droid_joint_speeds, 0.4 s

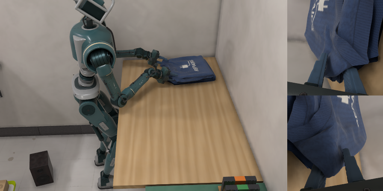R joints 12 2 -36 94 -25 -45 134, 554 -15 864, 89 17 -43, 44 -3 90, 28. L joints 4 25 -22 105 -3 -39 123, 547 206 864, 89 -11 -43, -43 2 -90, 28. Torso joints 435. Base. Camera -19 -1765 2079, 16 79 -60, 97 -22 -3

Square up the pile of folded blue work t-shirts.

[-0.13, 0.05, -0.01, 0.18, -0.03, -0.05, -0.01, 0.74, -0.13, 0.09, 0.01, 0.16, -0.05, -0.01, 0.09, 0.74, 0.000, 0.000, 0.000, 0.000]
